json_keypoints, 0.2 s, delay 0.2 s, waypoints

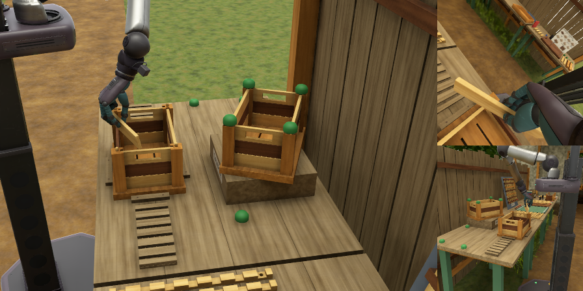R 214 -268 245, 15 -2 -99, -98 -9 -15, 5, tips 15 36 124, 24 55 126, 6 56 125, -10 42 56, -22 42 51. Base. Camera -93 -1647 977, 36 78 -51, 91 -42 1
{"arm": {"points": [196.0, -265.4, 363.3, 226.4, -266.4, 246.6, 202.2, -268.7, 242.9], "thumb": [14.5, 36.4, 124.1], "index": [24.4, 55.4, 125.7], "middle": [6.2, 56.4, 124.7], "ring": [-10.0, 42.5, 55.7], "little": [-22.0, 42.1, 50.8]}, "base": [0.0, 0.0, 0.000]}

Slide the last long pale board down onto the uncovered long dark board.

{"arm": {"points": [193.8, -168.5, 346.7, 225.2, -175.6, 230.7, 206.0, -171.4, 227.0], "thumb": [17.7, 56.7, 116.1], "index": [21.5, 44.2, 121.2], "middle": [5.6, 47.9, 120.6], "ring": [-9.5, 41.3, 56.7], "little": [-21.1, 40.3, 52.2]}, "base": [-0.4, -0.5, 0.000]}
